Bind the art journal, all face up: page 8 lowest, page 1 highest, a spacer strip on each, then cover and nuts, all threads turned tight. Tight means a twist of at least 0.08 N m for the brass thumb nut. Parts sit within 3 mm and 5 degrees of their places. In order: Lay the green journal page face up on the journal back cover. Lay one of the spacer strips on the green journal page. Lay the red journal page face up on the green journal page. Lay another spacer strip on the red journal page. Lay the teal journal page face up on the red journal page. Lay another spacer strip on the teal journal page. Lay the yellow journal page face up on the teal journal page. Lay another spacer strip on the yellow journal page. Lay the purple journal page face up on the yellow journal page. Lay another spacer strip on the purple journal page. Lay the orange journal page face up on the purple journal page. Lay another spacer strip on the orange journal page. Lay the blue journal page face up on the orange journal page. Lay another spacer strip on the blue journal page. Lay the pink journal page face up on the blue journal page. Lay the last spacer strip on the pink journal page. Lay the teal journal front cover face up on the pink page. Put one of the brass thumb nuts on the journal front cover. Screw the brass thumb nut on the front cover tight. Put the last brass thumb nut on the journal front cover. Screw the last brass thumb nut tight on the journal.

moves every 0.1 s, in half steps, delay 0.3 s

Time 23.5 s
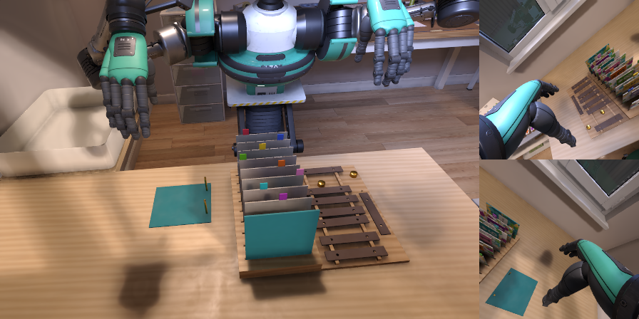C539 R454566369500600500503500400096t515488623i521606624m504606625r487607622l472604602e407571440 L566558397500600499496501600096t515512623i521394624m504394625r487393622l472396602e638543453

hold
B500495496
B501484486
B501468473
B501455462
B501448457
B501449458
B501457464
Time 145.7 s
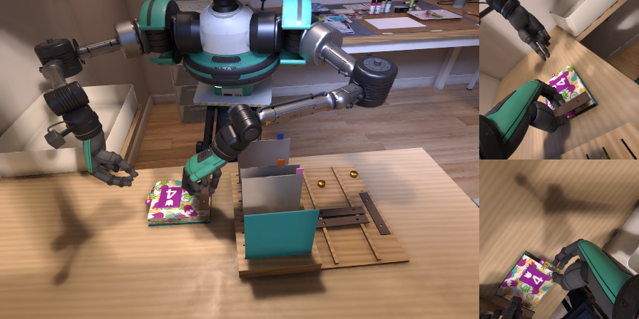C539 R427618382574567500433574499011t515534624i524560625m506560625r490540566l479539560e370570458 L474626378499600497600501506017t515470624i524438625m506437625r490457556l478458551e575574411

L503502503
L501502504
L498502500
L498502498
hold
hold
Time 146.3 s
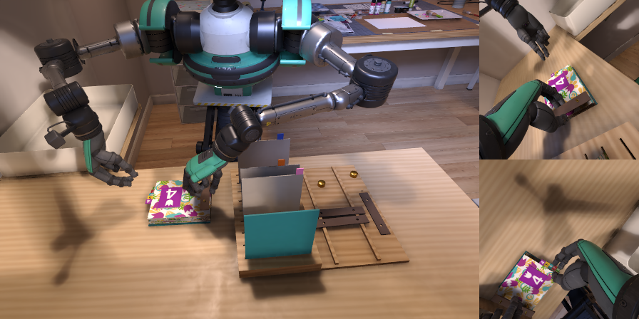C539 R427618382574567500433574499011t515534624i524560625m506560625r490540566l479539560e370570458 L474627378499600497600501506017t515470624i524438625m506437625r490457556l478458551e575575411

hold
L500502500499500496500
L498506500500500492500
L498510500
L498510500501500496500
L500508500
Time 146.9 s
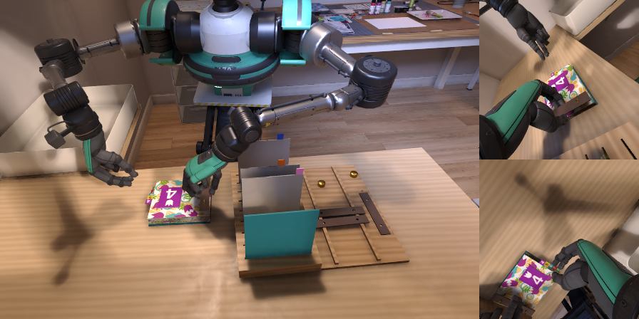C539 R427618382574567500433574499011t515534624i524560625m506560625r490540566l479539560e370570458 L474628378501600497600500506017t515470624i524438625m506437625r490457556l478458551e574574411

L500502500500500498500
hold
hold
Lt501489497i499506498m500505498
Lt500496499i500502499m500502499
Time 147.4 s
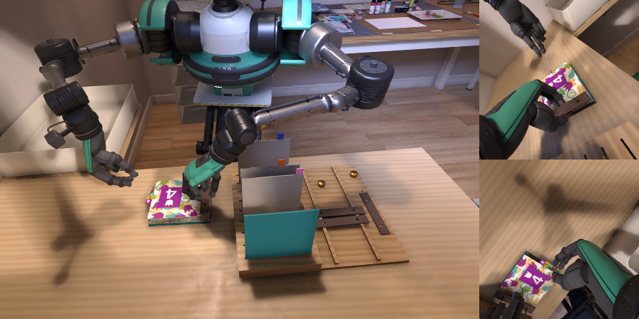C539 R427618382574567500433574499011t515534624i524560625m506560625r490540566l479539560e370570458 L474630378504600498600496506017t515470624i524438625m506437625r490457556l478458551e573575410

Lt500501500i500499500m500499500
Lt500501500i500499500m500499500
Lt500502500i500498500m500498500
Lt500502500i500497500m500497500
Lt500503500i500497500m500497500
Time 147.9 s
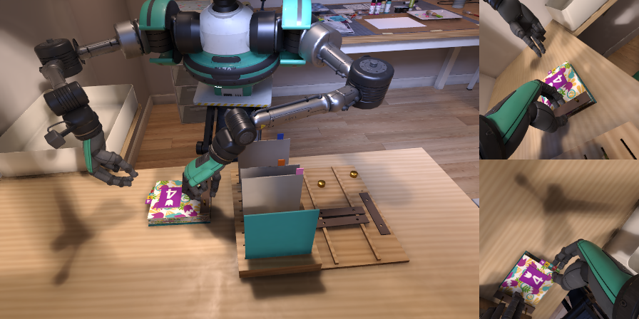C539 R427618382574567500433574499011t515534624i524560625m506560625r490540566l479539560e370570458 L474629378504600497600496506021t514472624i524437625m506436625r490457556l478458551e573575410

Lt500502500i500497500r500502502l500501502
Lr500501503l500501503
Lt501500500r500502507l501502506
Ll501501503
Ll501502504
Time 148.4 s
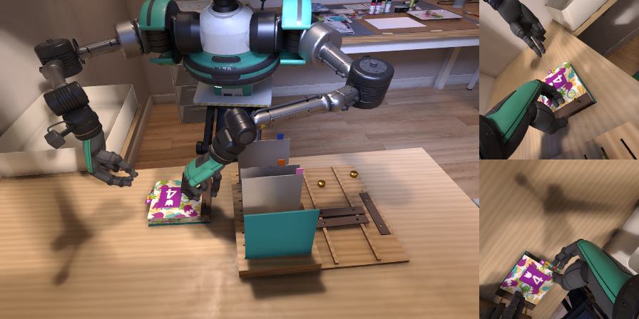C539 R427618382574567500433574499011t515534624i524560625m506560625r490540566l479539560e370570458 L474629378504600497600496506027t514474624i524433625m506433625r490459557l478459552e573575410

L500498500r500500502l501501503
L500484500r500500502
R502498500500498500500 L500466500r500500502l500500502
R510492498497494503500 L502440500r500500502e503470497
R521486493493488506500 L506418499500496500500e508460498
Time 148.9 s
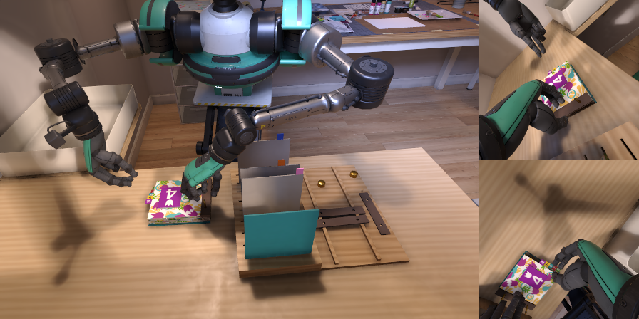C539 R427618382574567500433574499011t515534624i524560625m506560625r490540566l479539560e370570458 L474629378504600498600496506027t515474624i524432625m506432625r490460564l479461558e573574410

R534476489490480510500 L516400497500486500500e517454504
R546468486486474513500 L528394496500478500500e525452511
R556462484483470516500 L540392494500470502500e537450519
R558462483483468516500 L550396493500464502500
R557462482483466516500 L561412491500460502500
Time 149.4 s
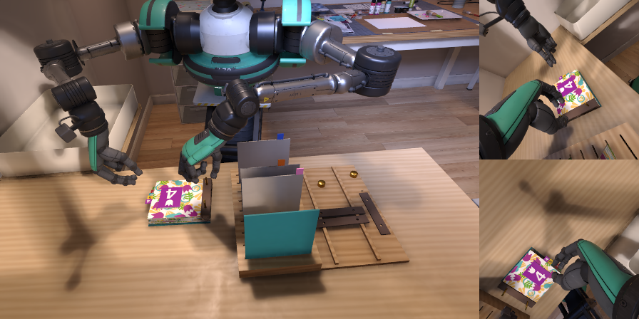C539 R435613380569573506429568482011t515534624i524560625m506560625r490540566l479539560e372569453 L478605377504600498599497517027t515474624i524432625m506432625r490460566l479461559e576565411

R557462480481466516500 L573430488500460500500
R557462482481468516500 L587456485500460500500
R560462483483468516500 L595476484498460500500
R560462483483468516500 L601492482498460500500e563500556
R558462483481466516500 L603496482500460500500e560502559
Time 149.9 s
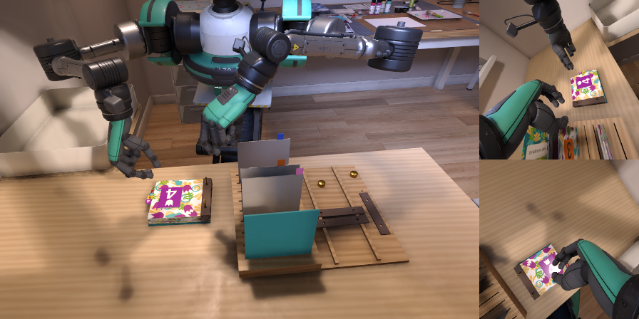C539 R447605376556582512429554455011t515534624i524560625m506560625r490540566l479539560e380565442 L493588375503600498589498546027t515474624i524432625m506432625r490460566l479461559e589557419

R556464484481466516500 L604498482500460502500e554506560
R558462483483468514500 L603500484500458500500e548506559
R558464483483468514500 L605500484500458500500
R558462483481468516500 L604498482500460500500
R561468487481468516500 L604500482500460500500
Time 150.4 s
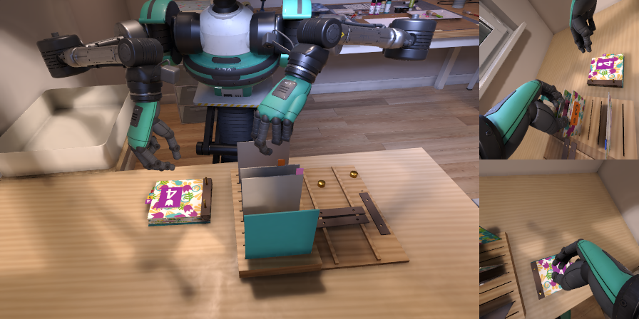C539 R461596371540591513440536428011t515534624i524560625m506560625r490540566l479539560e390559433 L519587371502600499566500575027t515474624i524432625m506432625r490460566l479461559e604558435

R565470488483468516500 L601502482500460500500
R570476491483466516500 L591512485498460500500
R575482496483466516500 L579528487498460500500
R580488501481468514500 L560550491500460500500
R587494504481468514500 L540570494500460500500
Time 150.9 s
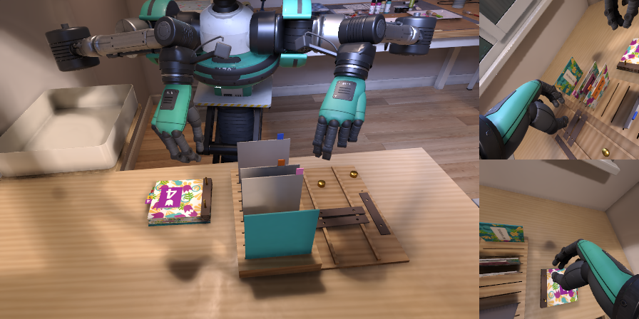C539 R479588367521598507463514408011t515534624i524560625m506560625r490540566l479539560e402553427 L547588366501600499532501595027t515474624i524432625m506432625r490460566l479461559e612561448

R591500507481466516500 L520592496500462500500
R592504509483466516500 L506606499498466500500
R592506509483468514500 L502610500498472500500
R586514508483470514500 L498604502500482500500
R561532507488478509500 L500590502500490500500
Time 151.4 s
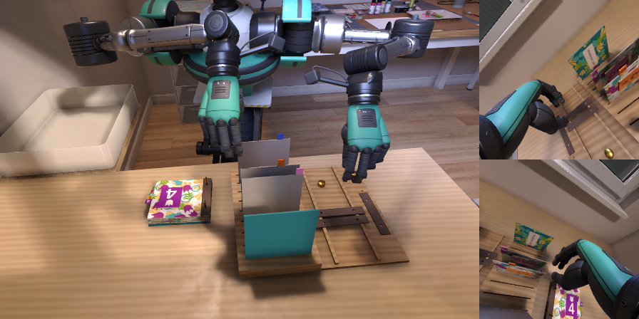C539 R498587368508600496488497401011t515534624i524560625m506560625r490540566l479539560e417549422 L555607365500600499502501600027t515474624i524432625m506432625r490460566l479461559e614564452

R534546505493488506500 L500570500
R511534502 L498540500
R502514502
hold
hold
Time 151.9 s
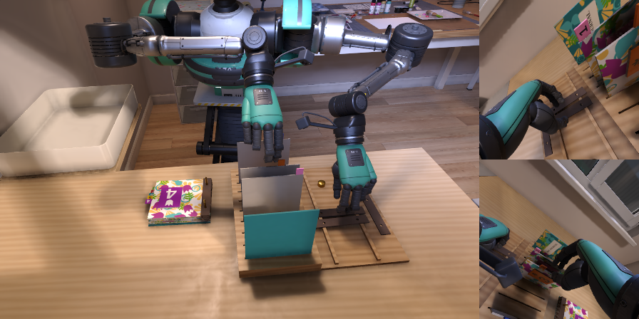C539 R512594368501599488505488401011t515534624i524560626m506560625r490540566l479539560e427551420 L555627364500600499493501600027t515474624i524432625m506432625r490460566l479461559e613568450

L502498500
hold
R500504500 L500506502
R500514500 L500516508
R502522500500498500500 L501522512500502498500
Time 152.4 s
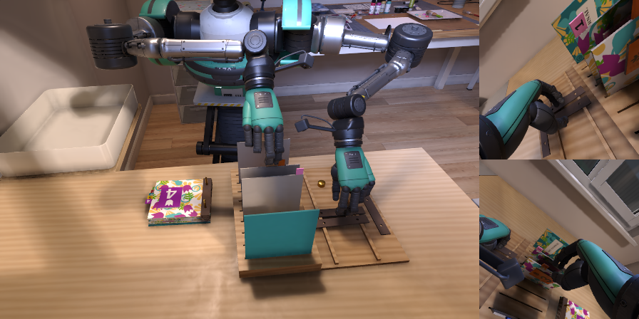C539 R511595369501599488505488401011t515534624i524560625m506560625r490540566l479539560e427551420 L555627365500600499493501600027t515474624i524432625m506432625r490460566l479461559e613568451

R502524498 L500520508
R500522498 L499512506500500500500
R500518498 L498504511
R500512500 L499500516
L498500521
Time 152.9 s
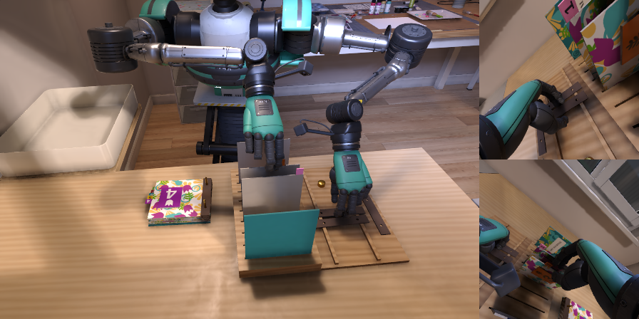C539 R512600368501599488506488401011t515534624i524560625m506560625r490540566l479539560e427553419 L555632366501600498494502600027t515474624i524432625m506432625r490460566l479461559e613568451

L499498513
L500496500
R498500500 L500500492
L501506494
L500510498
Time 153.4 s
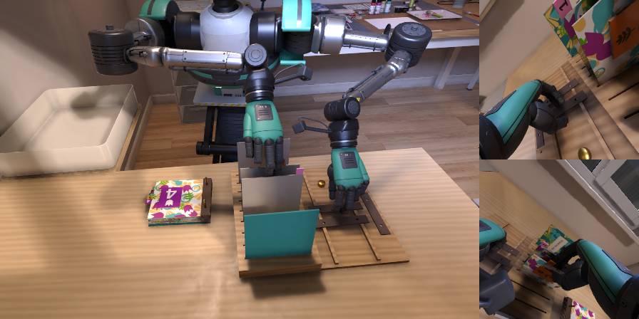C539 R512601368501599488506488401011t515534624i524560625m506560625r490540566l479539560e427554419 L555632369501600498494502600027t515474624i524432625m506432625r490460566l479461559e614568453

L500510500
L500506500
hold
hold
hold
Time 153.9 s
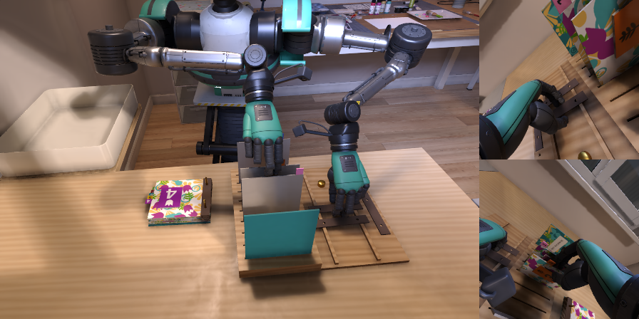C539 R511601368501599488506488401011t515534624i524560625m506560625r490540566l479539560e427554419 L555634368501600498494502600027t515474624i524432625m506432625r490460566l479461559e613569452

R500500500t500501501i499497500m500498501 Lt500497500i499502500m500503500
R502500498t500504501i499494500m500496501 Lt500495500i499505500m500505500
Rm500495500 L500500500t500495500m500505500
R500500498t500506500i500494500m500494500 Lt500496500i500505500m500505500
Rt500506500i500495500m500494500 Lt500499500i500501500m500501500
R498496500t501504499i500497499m500498499 Lt500493498i500502499m500503498r500500499l500500499
R500482502t501510496i499495497m499497497r500500498l500500499 Lt501487496i499504498m500505497r500500497l501500497
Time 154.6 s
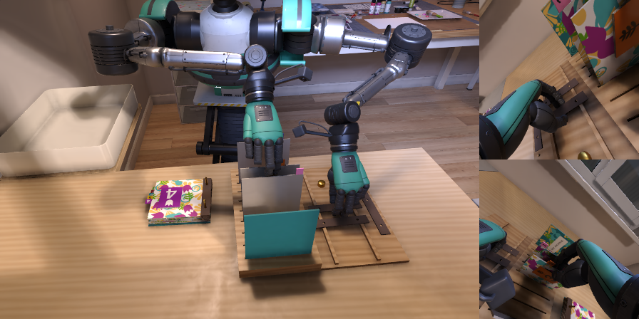C539 R512601368501599488506488401003t515537625i523554626m506556625r490540566l479539560e427554419 L555634368501600498494502600020t515471625i523436625m506437626r490460566l479461559e613569452

R498466500t502517493i498493496m499494496r500500497l501500497 Lt501485495i499506498m500506497
R486450501t502518492i498491496m499493496 Lr500500497l501499497
R467442499t502517493r500500497l501501497 Lt501487496i499507498m500507497r500500497l501500498
R438444497t502516494r500500497l501500497 Ll500500498
R411450495l500500498 Lr500500497l500500498
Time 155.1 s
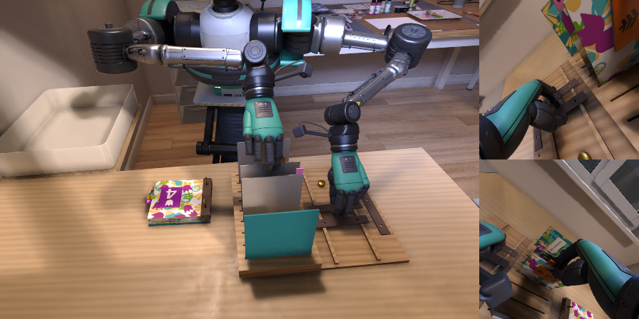C539 R511596368501599488506488401000t515541624i524553625m506553625r490540564l479539557e426551420 L555634368501600498494502600017t515469624i523436625m506437625r490460563l479461556e613569452

R392462494r500500497l500500498
R388474491502500498500 Lr500499497l500499498
R387484489507504494500r499500497l500501498
R393488486512510491500
R417490485520514488500 Lr499499499l500499499
